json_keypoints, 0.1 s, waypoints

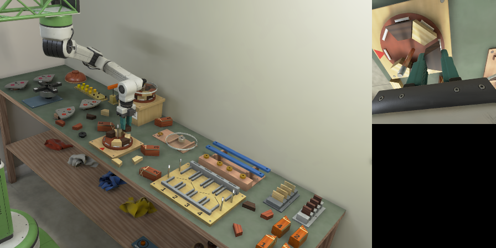R 612 -157 100, 0 1 -100, 100 5 0, 29. Base. Camera -528 -1588 1126, 66 58 -48, 70 -71 10
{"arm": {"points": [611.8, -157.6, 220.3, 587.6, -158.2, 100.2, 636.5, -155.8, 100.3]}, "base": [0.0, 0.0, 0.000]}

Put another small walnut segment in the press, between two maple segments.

{"arm": {"points": [611.9, -157.4, 195.3, 592.2, -158.4, 75.2, 632.0, -155.6, 75.3]}, "base": [0.5, -0.5, 0.000]}
